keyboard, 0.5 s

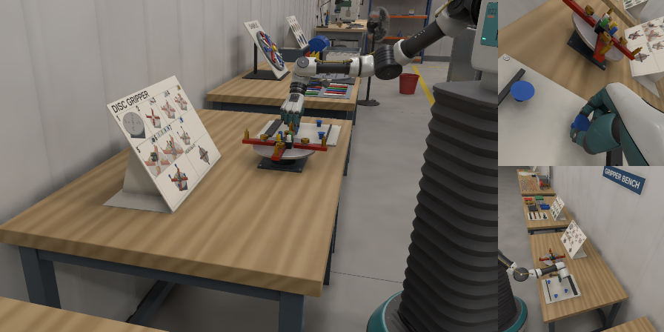R 179 478 1599, 0 100 0, -37 0 -93, 1, tips 16 36 124, 16 60 125, 7 44 70, -10 40 62, -21 39 56. Base. Camera 1327, 0 36 93, 100 -1 0

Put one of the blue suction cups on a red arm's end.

> r17 x1 middle 0 0 -4 ring 0 0 -3 little -1 1 -3
